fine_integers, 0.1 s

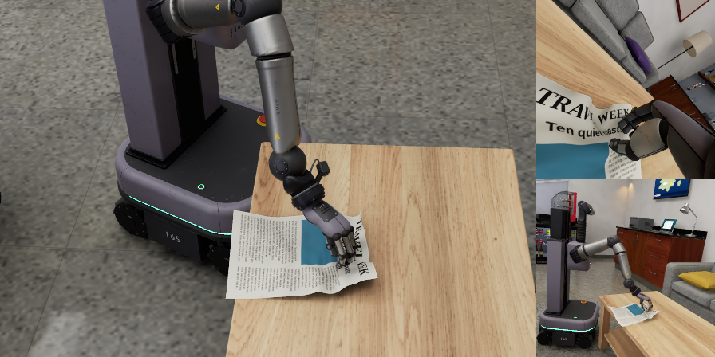R 567 -364 469, 18 -11 -98, 95 -23 20, 18, tips 13 24 104, 18 55 105, 3 55 105, -11 56 102. Camera 1108 -1379 1699, -42 61 -67, 85 53 -5
56657,-36357,46932,23192,18070,1186,1839,1253,2383,10440,1757,5458,10493,348,5505,10535,-1090,5562,10243

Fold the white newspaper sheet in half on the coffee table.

56674,-36377,44890,23180,18064,1201,1879,1262,2334,10445,1833,5504,10519,345,5498,10538,-1093,5555,10246
